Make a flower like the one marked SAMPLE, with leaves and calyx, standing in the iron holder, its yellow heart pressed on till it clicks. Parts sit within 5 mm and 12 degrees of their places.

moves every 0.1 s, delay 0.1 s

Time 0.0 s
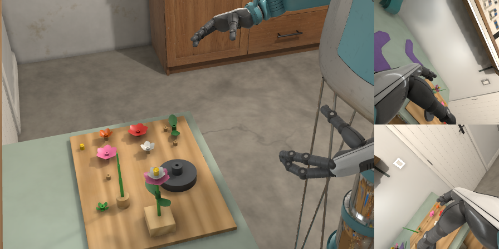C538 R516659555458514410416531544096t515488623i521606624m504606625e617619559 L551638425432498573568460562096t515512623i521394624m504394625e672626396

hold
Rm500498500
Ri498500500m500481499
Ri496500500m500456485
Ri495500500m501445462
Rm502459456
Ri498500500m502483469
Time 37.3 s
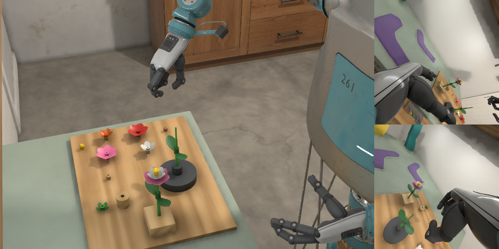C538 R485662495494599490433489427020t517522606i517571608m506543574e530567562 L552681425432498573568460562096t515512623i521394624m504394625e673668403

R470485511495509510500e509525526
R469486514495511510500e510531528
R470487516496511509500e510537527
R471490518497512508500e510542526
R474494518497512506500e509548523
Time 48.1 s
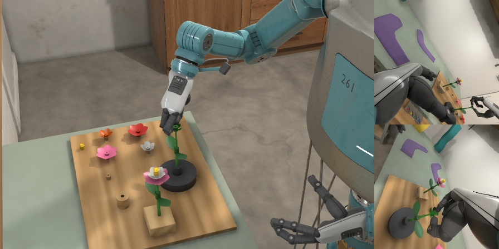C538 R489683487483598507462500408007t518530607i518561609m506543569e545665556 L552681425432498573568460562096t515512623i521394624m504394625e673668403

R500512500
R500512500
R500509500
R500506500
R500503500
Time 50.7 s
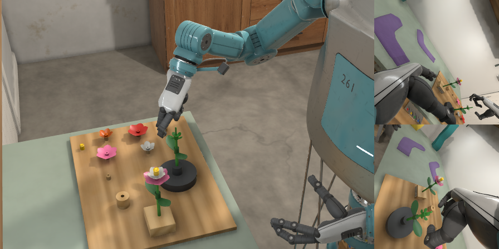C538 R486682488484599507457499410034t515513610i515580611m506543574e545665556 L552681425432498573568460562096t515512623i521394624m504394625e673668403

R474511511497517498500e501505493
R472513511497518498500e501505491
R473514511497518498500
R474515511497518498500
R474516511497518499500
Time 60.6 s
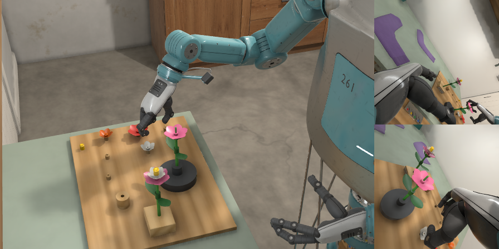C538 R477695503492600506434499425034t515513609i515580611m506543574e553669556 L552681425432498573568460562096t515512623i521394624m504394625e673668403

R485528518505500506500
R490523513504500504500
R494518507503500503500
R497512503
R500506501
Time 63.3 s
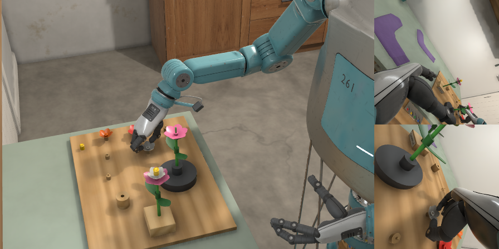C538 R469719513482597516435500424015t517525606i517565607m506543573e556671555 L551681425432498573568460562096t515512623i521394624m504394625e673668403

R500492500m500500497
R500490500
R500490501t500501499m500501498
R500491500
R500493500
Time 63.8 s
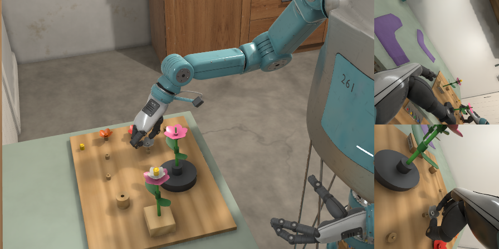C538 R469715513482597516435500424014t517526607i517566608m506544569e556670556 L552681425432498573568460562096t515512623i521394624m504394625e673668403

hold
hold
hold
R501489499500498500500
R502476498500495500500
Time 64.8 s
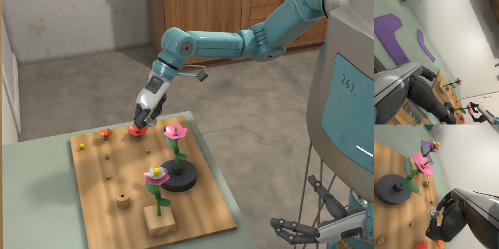C538 R473693508480597511446498416014t517526606i517566608m506544569e552665560 L552681425432498573568460562096t515512623i521394624m504394625e673668403

R523465470498490499500
R524471469498491499500
R524477469498492499500
R522486472498492499500e493504488
R518495477499494500500
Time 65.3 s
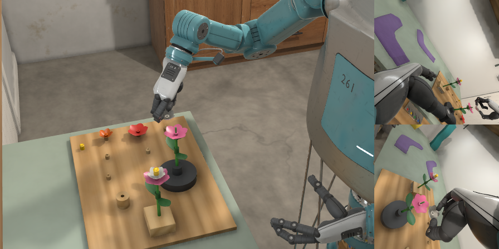C538 R484677492479598505460496408014t517526606i517566608m506544569e546663560 L552681425432498573568460562096t515512623i521394624m504394625e673668403

R511504486499496500500
R505509493
hold
R500503500
hold
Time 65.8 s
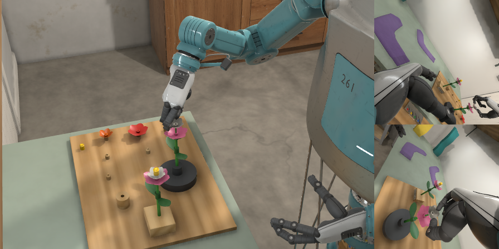C538 R488679487479598503465495407014t517526606i517566608m506544569e546665556 L552681425432498573568460562096t515512623i521394624m504394625e673668403

hold
hold
R499502501
R499504501
R500504501
hold
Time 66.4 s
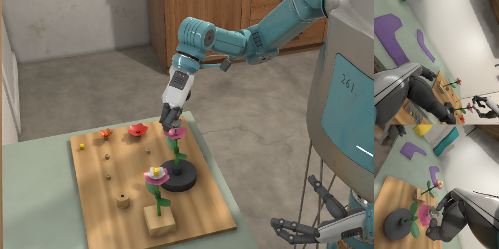C538 R488680487479598503464495407014t517526606i517566608m506544569e547665557 L552681425432498573568460562096t515512623i521394624m504394625e673668403

hold
hold
R500503500
R500506499
R500508499
R500507500
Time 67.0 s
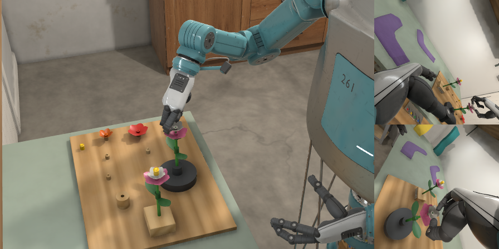C538 R488682487479598503464495407014t517526606i517566608m506544569e548666557 L552681425432498573568460562096t515512623i521394624m504394625e673668403

R500504500
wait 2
R500500500
hold
Rt499500500i500498499
Rt500501500i500499500
Rt500499500i500501500
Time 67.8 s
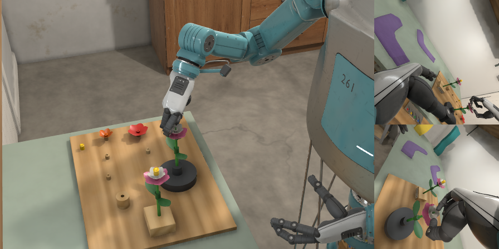C538 R488684487479598503465495407014t517526606i517566608m506544569e549666557 L552681425432498573568460562096t515512623i521394624m504394625e673668403

Rt500498500i500502500
Rt500497500i500503500
Rt499495500i499506500m500500502
Rt499497500m500500504
Rt500499500
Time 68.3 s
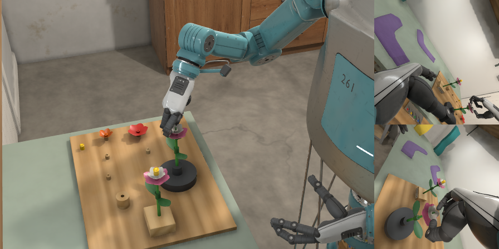C538 R488684487479598503465495407019t517523607i517569608m506544569e549666557 L552681425432498573568460562096t515512623i521394624m504394625e673668403

Ri500501499m500500503
hold
R499498501
R496493502500502500500m500500501
R487493506501506500500
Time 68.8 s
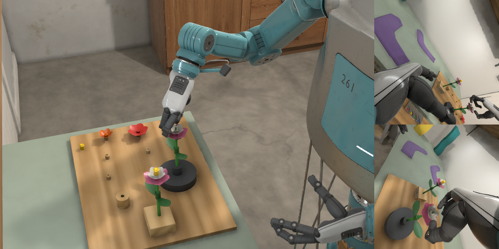C538 R488683487479598503464495407022t517521607i517572607m506544574e548666557 L552681425432498573568460562096t515512623i521394624m504394625e673668403

R474501511502511501500
R464509515502515501500
R461514517503517501500
R460516518503518501500
R459517518503518502500
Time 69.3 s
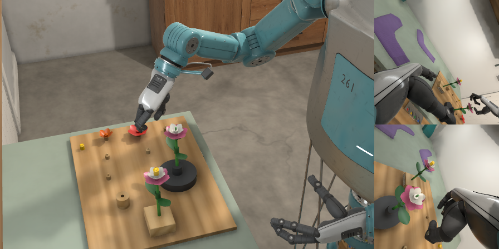C538 R473686495480597512444498417022t517521607i517572607m506544574e544666554 L552681425432498573568460562096t515512623i521394624m504394625e673668403

R459518518503518502500
R460519517502518502500
R460519517502518502500
R460519517503518502500
R460520517503518502500
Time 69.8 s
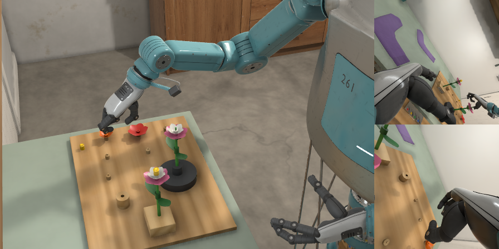C538 R452695504484596522420500439022t517522607i517572607m506544574e538666546 L552681425432498573568460562096t515512623i521394624m504394625e673668403

R461521517503518502500
R461521517503518502500
R462522517503518502500
R465521515502517502500
R470520512502515502500
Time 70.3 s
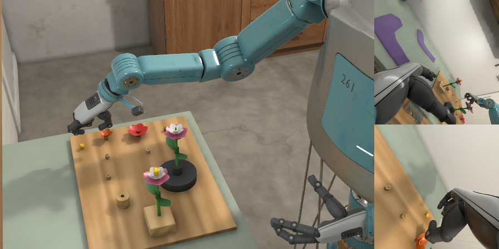C538 R434705513490595530406501465022t517522607i517572607m506544574e528663534 L552681425432498573568460562096t515512623i521394624m504394625e673668403

R478517509502511501500
R487515505502507501500
R494511502
R498505500500501501500
R499501500
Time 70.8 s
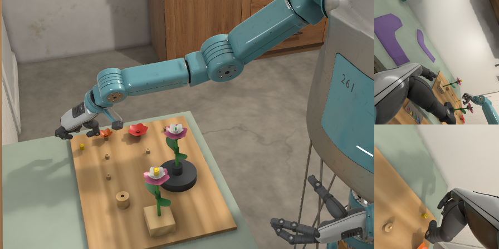C538 R424714517494594534402501482022t517522607i517572607m506544574e520657524 L552681425432498573568460562096t515512623i521394624m504394625e673668403

hold
hold
R500509500t500503500i500497500
R500518500t501505500i501495500
R500520500
R500514500t500503500i500496500
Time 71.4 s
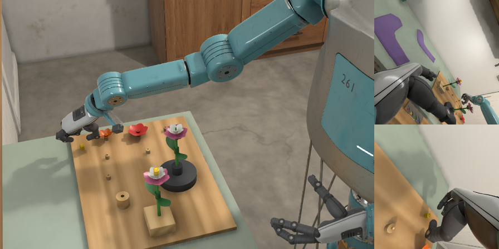C538 R424717517494594534402500482018t517524607i517570607m506544574e519656523 L552681425432498573568460562096t515512623i521394624m504394625e673668403

R500508500
Rt500502500i500498500
Rt500498500
Rt500500499i500498499m500500498
Rt500499500i500499500m500499500
Rt500502499i500498499m500500499
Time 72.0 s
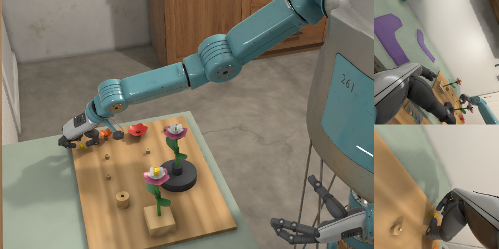C538 R424721517494594534402500482013t517527606i518565607m506544573e518655521 L552681425432498573568460562096t515512623i521394624m504394625e673668403

Rt500504500i500496501m500500501
Rt500505500
Ri500496501
Rt501503500i501495500
Ri501494500
Rt500503500i501494500
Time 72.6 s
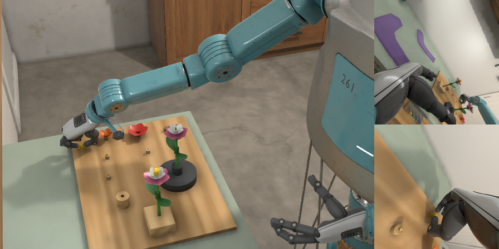C538 R424721517494594534402500482005t517532606i518560608m506544574e518655521 L552681425432498573568460562096t515512623i521394624m504394625e673668403

Rt500503500i501495500
Rt500500499i500499498
Rt500502498i500497497m500500498
Rt500504497i500496497m500500497
Rm500500497
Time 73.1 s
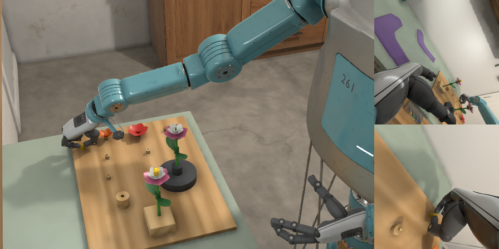C538 R424721517494594534402500482002t518532607i519556608m506544574e518655521 L552681425432498573568460562096t515512623i521394624m504394625e673668403

R500498500i501495498m500500497
R500496500m500500497
R500493500t501502498i501496498m500500497
R500490500m500500497
R500489500m500500497
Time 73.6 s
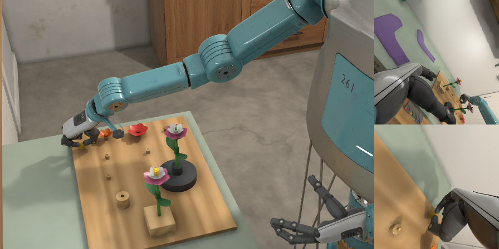C538 R424720517494594534402500482002t518534606i519557608m506544569e519656522 L552681425432498573568460562096t515512623i521394624m504394625e673668403

R500491500t500502499
R500494500
hold
hold
Rt499503498
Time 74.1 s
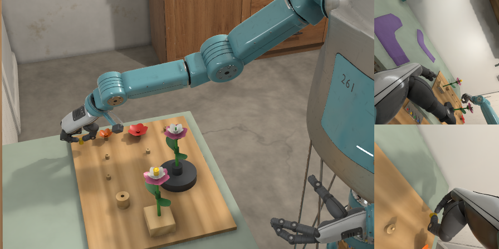C538 R424716517494594534402500482002t518533607i519556608m506544566e520656523 L552681425432498573568460562096t515512623i521394624m504394625e673668403

hold
R501498500m500501499
R506491498500498500500t500503498
R513483494500495500500
R525476489500491499500m500500499
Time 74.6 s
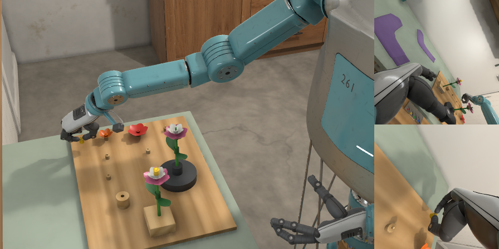C538 R425714517494594534402500481002t518533607i519556608m506545565e521658524 L551681425432498573568460562096t515512623i521394624m504394625e673668403

R536472484500489499500i501495498
R543471481500487499500m500500499
R545472480500486499500t501504497m500500499
R545472480500486498500
R546473479499486498500
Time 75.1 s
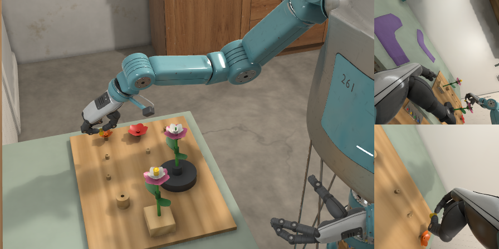C538 R443700509487594532408500462002t518534607i519556609m506545564e534667536 L552681425432498573568460562096t515512623i521394624m504394625e673668403

R547473479499486498500
R547474480500486498500
R547475479500487498500
R546476479500487498500
R546477479500487498500
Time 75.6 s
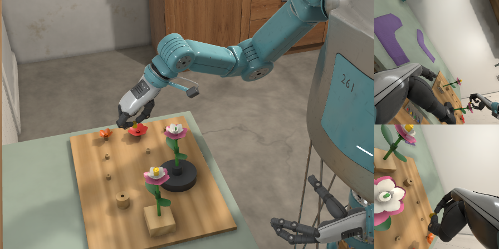C538 R464688499482594528419501442002t518534606i519557609m507545563e542670544 L552681425432498573568460562096t515512623i521394624m504394625e673668403

R544479480500487498500
R539483482500489498500
R532489486500491499500
R520499491500494499500
R510506495
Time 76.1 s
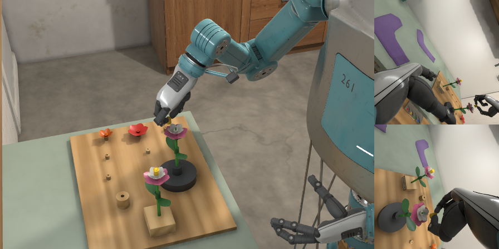C538 R487677488477595523434503425002t518534606i519557609m507545563e545670545 L552681425432498573568460562096t515512623i521394624m504394625e673668403

R503506498500499499500
hold
hold
hold
R500503500
R500505500
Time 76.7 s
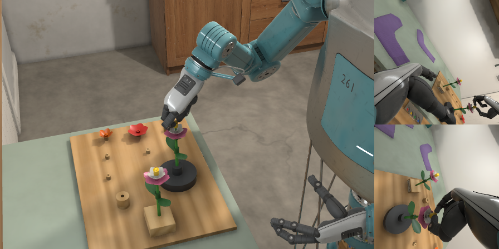C538 R490679487478595523436503423002t518534606i519557609m507545563e546671545 L552681425432498573568460562096t515512623i521394624m504394625e673668403

hold
hold
Rt500503498i501494496
hold
hold
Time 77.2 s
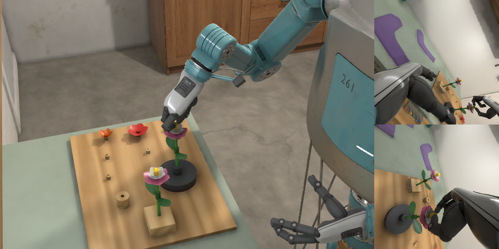C538 R490680487478595523436503423002t518534606i519557609m507545563e547671546 L552681425432498573568460562096t515512623i521394624m504394625e673668403

R500502500t500506497i501491495
R500503500t501511494i502487491m500500501
R500505500t501513493i502485490
R500505500t501515492i503484490m500500499
R501507501
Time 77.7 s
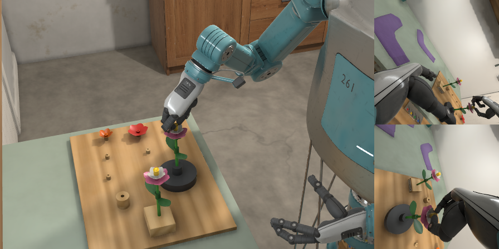C538 R490681487478595523436503423002t518534607i519556609m506545564e548671546 L552681425432498573568460562096t515512623i521394624m504394625e673668403

R501509501
R501510501
R501511501
hold
R501510502
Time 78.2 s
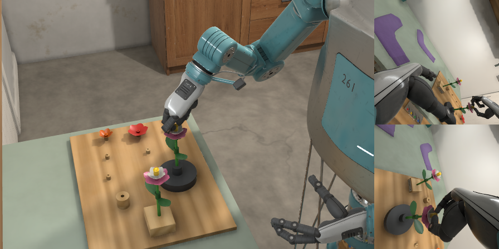C538 R490682487476595522436502423002t517534606i518556608m507545563e549672546 L552681425432498573568460562096t515512623i521394624m504394625e673668403

hold
hold
hold
R500506501
R499501500
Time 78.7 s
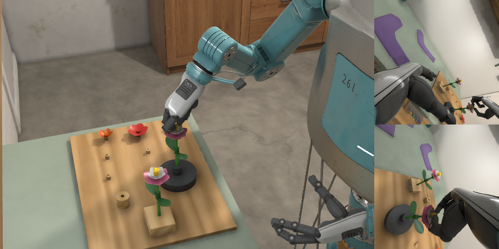C538 R490682487477595522436502423002t517534606i518556608m507545563e549672547 L552681425432498573568460562096t515512623i521394624m504394625e673668403

R499498500
R500496500
R500496500
hold
hold
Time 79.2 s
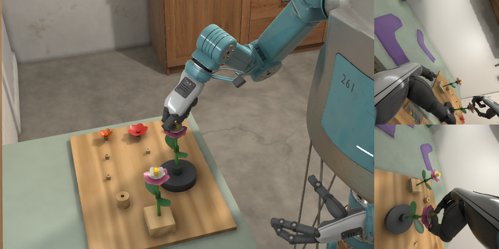C538 R490680487478595523436503423002t517533607i519556609m507545563e547671546 L552681425432498573568460562096t515512623i521394624m504394625e673668403

hold
R500502500
R500503499e504503498
R500503499
R500501500
hold
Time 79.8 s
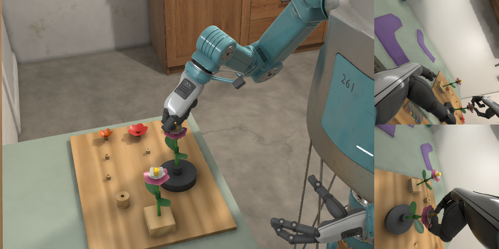C538 R490681486478595523436503423002t517533607i519556609m507545563e548672545 L552681425432498573568460562096t515512623i521394624m504394625e673668403

hold
hold
Rt501508496i502492496
Rt500500499i500499500
Rt500499500i500501500
Rt500498500i499502500
